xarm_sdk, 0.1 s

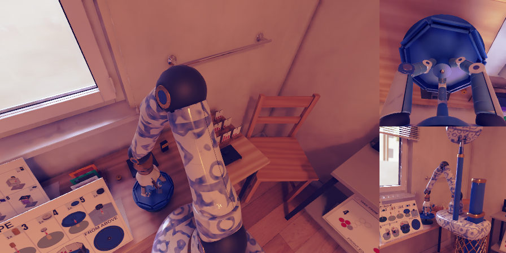R 384 88 823, -1 -1 -100, 36 93 -2, 28, tips 0 -23 146, 20 10 146, -19 10 146. Base. Head -29 46. Camera 11 112 1549, 61 -34 -72, -49 -87 0
arm.set_servo_cartesian([383.9, 87.7, 823.2, -179.1, -0.5, 159.0])
arm.set_gripper_position(168)
arm.move_thumb(0.0, -22.6, 146.1)
arm.move_index(19.6, 10.4, 145.9)
arm.move_middle(-18.9, 9.9, 145.7)
base.move(0.0, 0.0, 0.0)
head.move(-29.2, 46.0)

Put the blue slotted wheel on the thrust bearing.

arm.set_servo_cartesian([383.5, 86.9, 815.0, -179.1, -0.4, 159.0])
arm.set_gripper_position(81)
arm.move_thumb(0.0, -2.6, 136.3)
arm.move_index(0.6, -4.3, 134.6)
arm.move_middle(-1.9, -4.2, 134.7)
base.move(0.0, -0.1, 0.0)
